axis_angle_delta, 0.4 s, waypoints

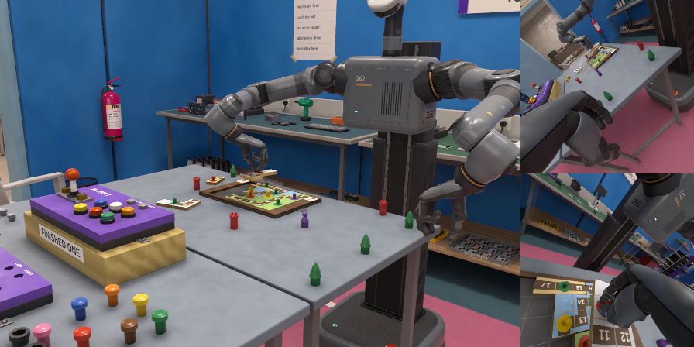R 377 -317 111, -10 10 -99, -75 65 14, 0, tips 17 42 122, 25 58 125, 6 49 122, -14 43 56. L 592 397 120, 0 -1 -100, 17 99 -1, 34, tips 17 -21 123, 26 -72 125, 6 -72 125, -13 -40 66. Base. Camera 1618 741 511, -74 -62 -25, -64 77 0

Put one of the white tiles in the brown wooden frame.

right position: -0.5 -7.9 -3.2; rotation: -0.01 0.07 1.00 10.6; thumb: 0.4 2.2 -1.1; index: -0.2 -1.9 -0.8; middle: 0.0 -0.1 0.0; ring: 0.0 -0.1 0.0
left position: 0.0 0.0 0.0; rotation: 0.51 -0.67 0.55 0.1; gripper: 3.6; thumb: 0.0 0.0 0.0; index: 0.0 0.0 0.0; middle: 0.0 0.0 0.0; ring: 0.0 0.0 -0.1
base: 0.0 0.0 0.0
